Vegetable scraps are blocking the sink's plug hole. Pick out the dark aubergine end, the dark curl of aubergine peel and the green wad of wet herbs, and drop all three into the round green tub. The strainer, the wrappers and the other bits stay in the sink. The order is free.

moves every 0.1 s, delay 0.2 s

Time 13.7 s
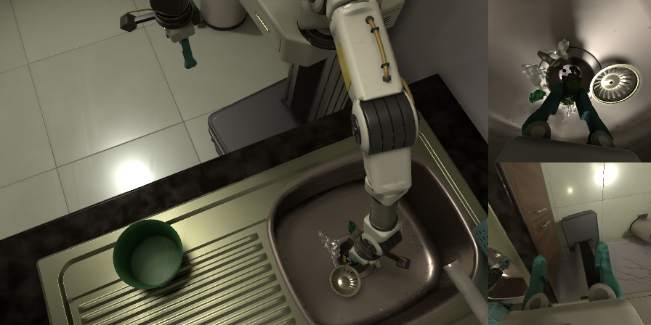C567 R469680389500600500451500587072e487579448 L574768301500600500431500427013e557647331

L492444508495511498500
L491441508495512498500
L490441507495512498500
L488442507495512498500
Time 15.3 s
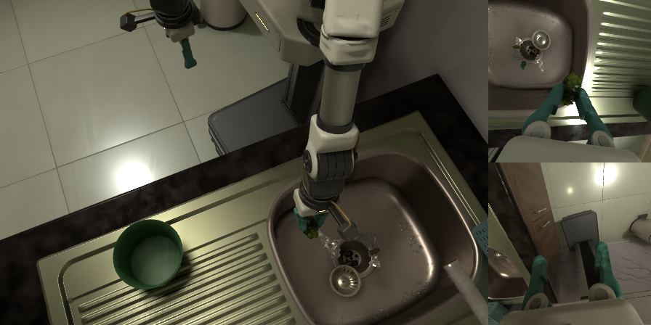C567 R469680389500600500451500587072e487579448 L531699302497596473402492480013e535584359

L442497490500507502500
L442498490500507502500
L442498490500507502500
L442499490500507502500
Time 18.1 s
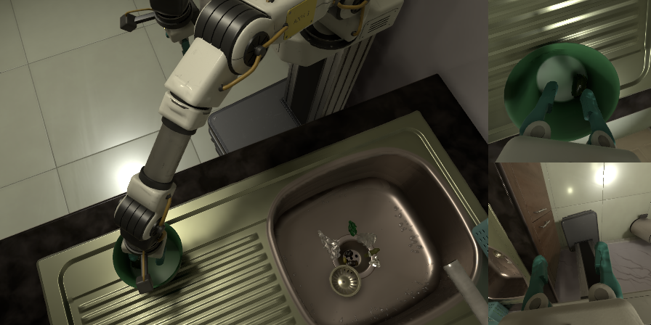C567 R469680389500600500451500587072e488579448 L453714289487598484402489515035e498620351

hold
L507488502498502501500
L514477503497504501500
L525464504495506501500
L534461505494507500512
L545467507495507499500
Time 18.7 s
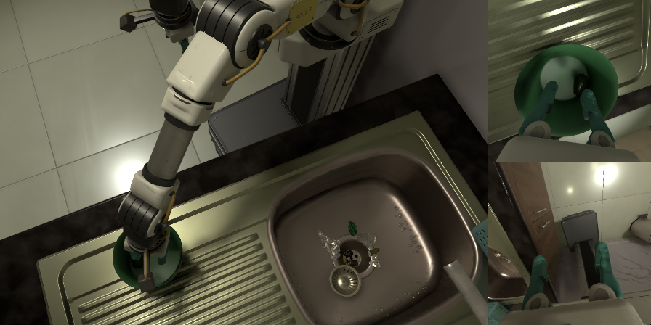C567 R469680389500600500451500587072e488579448 L456711289486597483402489518035e500615352

L553478510497507496500
L558490511498506495500
L559496512498506494500
L560499512498506494500
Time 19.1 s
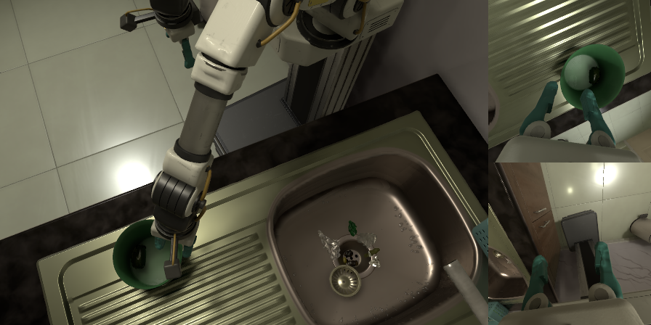C567 R469680389500600500451500587072e488579448 L471699291485596478404491527041e509598356

L560499513499506494500
L561499513499506495500
L560499513499506495500
L560499512498506494500
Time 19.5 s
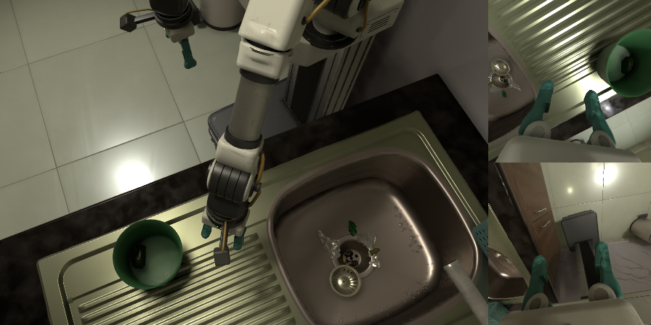C567 R469680389500600500451500587072e487579448 L494698296490596476406499535047e520590358

L560500512498506494500
L559503512498506494500
L559507512499506494500
L558512511500507494500
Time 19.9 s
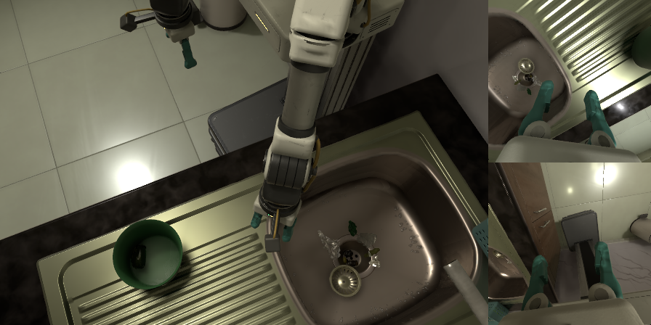C567 R469680389500600500451500587072e487579448 L518698300494596474410506543047e531585359

L556517510502508495500
L553524509504509495500
L550530508505510494500
L545536506505511494500
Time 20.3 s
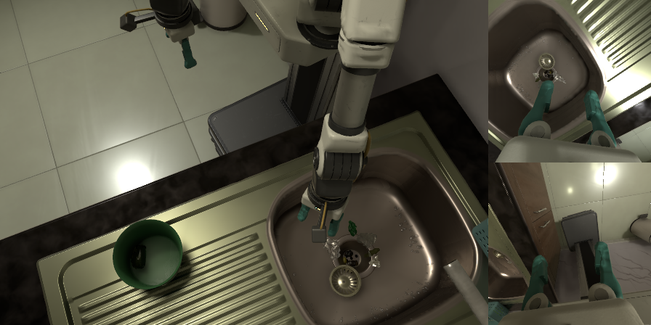C567 R469680389500600500451500587072e487579448 L540703303499597474415513552047e542585357

L541541503504511494500
L536545500502511494500
L531547496499510492500
L527550492495511490500
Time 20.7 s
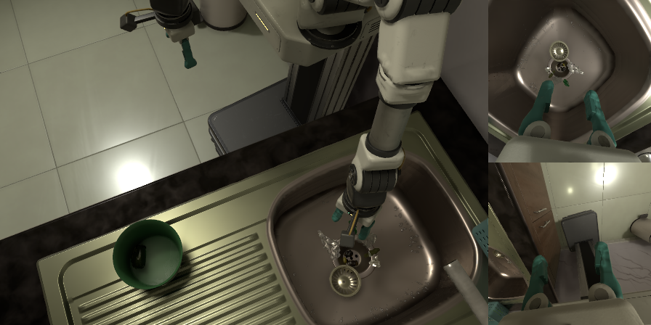C567 R469680389500600500451500587072e487579448 L558717305502598481425515564047e553594348

L522551489492512489500
L517552487491512488500
L514552486490512488500
L512551485490511489500
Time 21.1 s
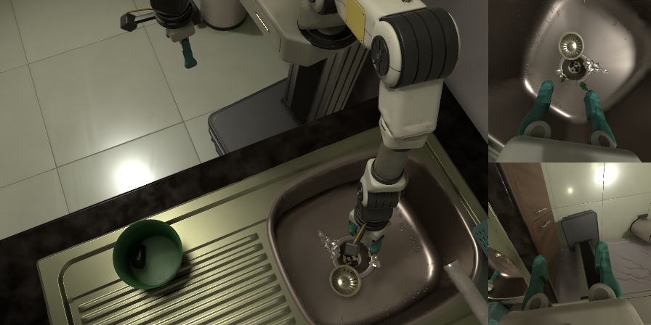C567 R469680389500600500451500587072e487579448 L570737302510596476438525574047e555612336

L512547486491510490500
L509537488492509492500
L506525492494506494500
L503512495496503496500
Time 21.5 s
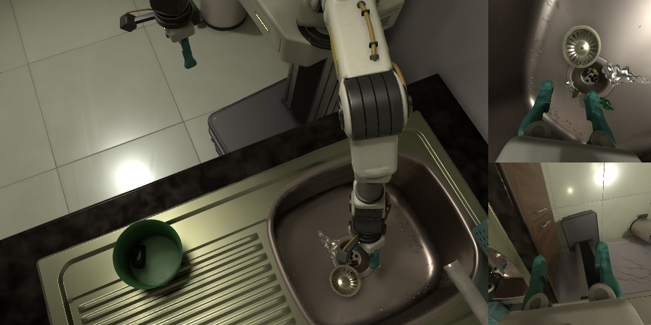C567 R469680389500600500451500587072e487579448 L575757296519591463454542578047e547635329

L500503498
hold
hold
hold
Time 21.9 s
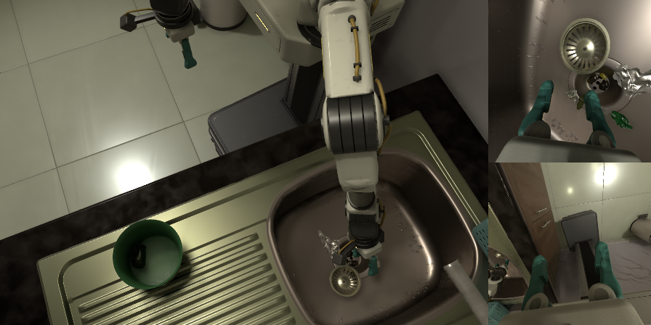C567 R469680389500600500451500587072e487579448 L577765294522587457461548578047e543645329

L499509501500502500500
L498519501500504500500
L498525501500504500500
L499522500500503500500
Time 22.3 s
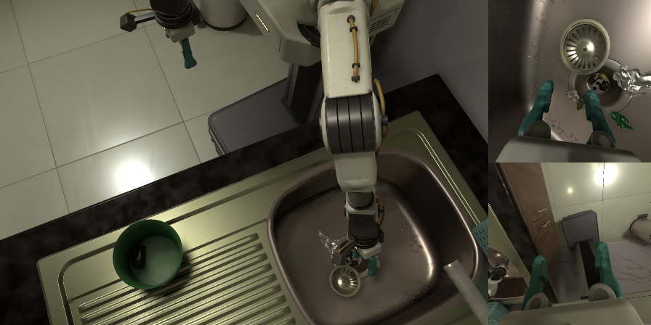C567 R469680389500600500451500587072e487579448 L577765294522587456462549579047e543646329

L500519499
L501516499
L501511499
L500507501e507509502
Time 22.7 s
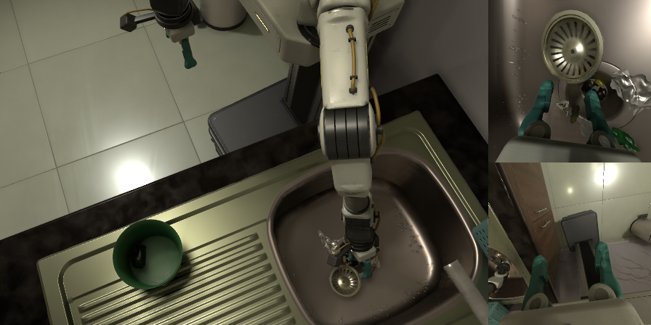C567 R469680389500600500451500587072e487579448 L576775294520588456465548580047e544655331

L499504503e505506501
L499503504e502503501
Le500502501
hold
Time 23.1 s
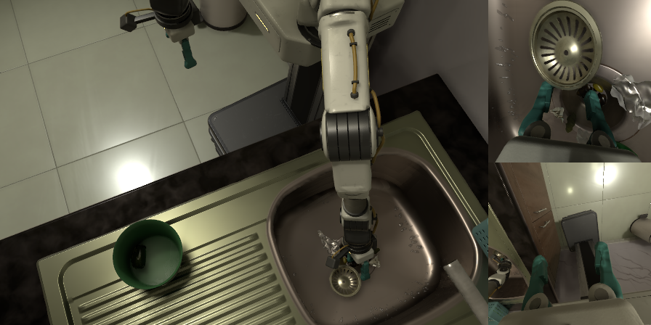C567 R469680389500600500451500587072e487579448 L576779293520588456465548580047e546659332

hold
L500499502
hold
hold
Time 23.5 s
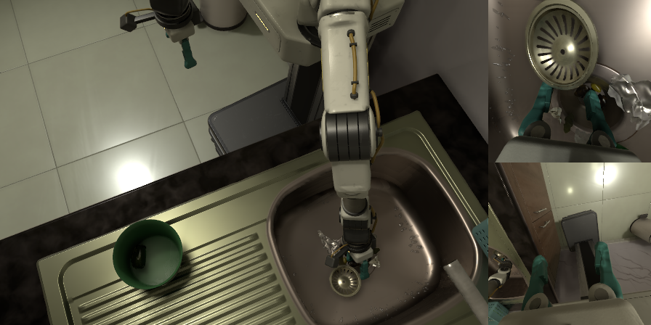C567 R469680389500600500451500587072e487579448 L576780294520588456465548580047e546660332

L500499500
L501499498
L502499496
L503499495
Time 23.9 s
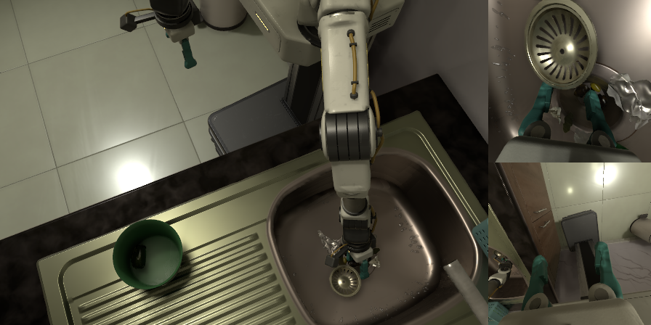C567 R469680389500600500451500587072e487579448 L576780294520588456465548580047e546660332

L503499495
L503498495
L503498495
L503499494
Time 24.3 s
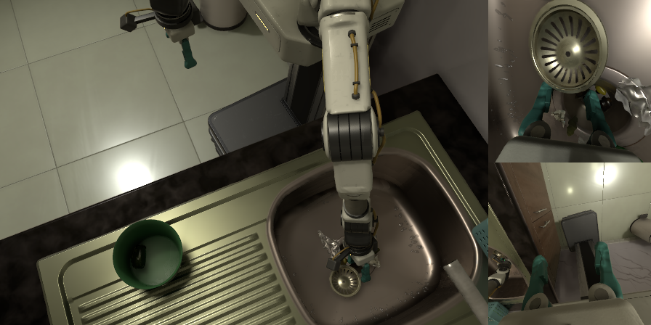C567 R469680389500600500451500587072e487579448 L577780292520588456465548580047e547660332

L502499495
L502499495
hold
hold
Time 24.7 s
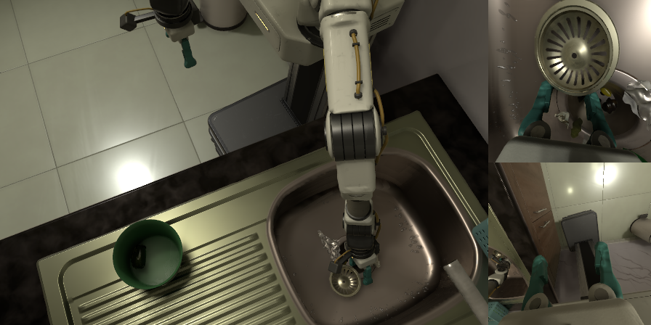C567 R469680389500600500451500587072e487579448 L578779291520588456465548581048e548660332

hold
R500499501
L501500497498500500488
hold
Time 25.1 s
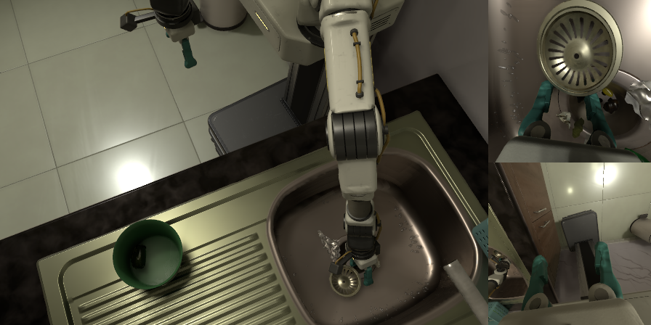C567 R469680389500600500451500587072e487579448 L578779290519588457465547581048e548660332

L501499498498500500484
hold
L500498497499500500483
hold
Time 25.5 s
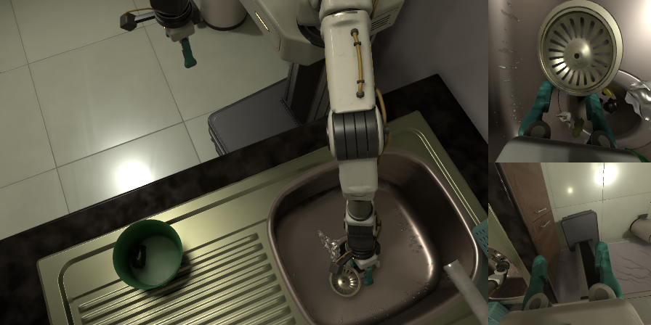C567 R469680389500600500451500587072e487579448 L578779290519588457465547581046e549660332

L501500496499501500494
L501500497
L501499496498500499495
hold
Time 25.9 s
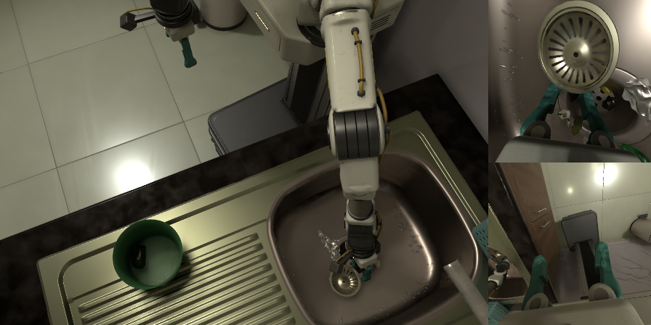C567 R469680390500600500451500587072e487579448 L578779291519588457465547581026e549659332

L500499501499500500496
L499499501
L499499501500500500491
L499498501500500500491
